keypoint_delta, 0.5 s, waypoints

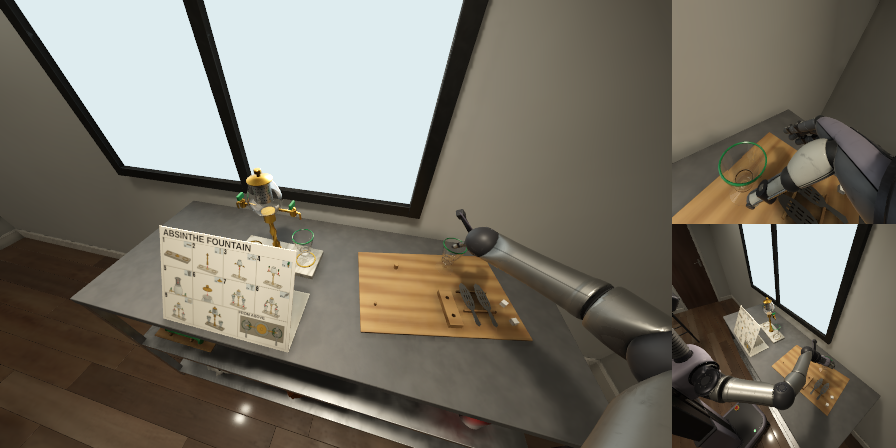R 413 502 479, -8 82 57, 99 1 13, 81, tips 13 -10 103, 18 89 104, 3 90 105, -11 90 102. Base. Head 0 41. Camera 691, 0 66 76, 100 0 0

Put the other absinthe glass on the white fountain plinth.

R494570549501499501501499500t500500500i500501500m500500500r500500500 B500500500
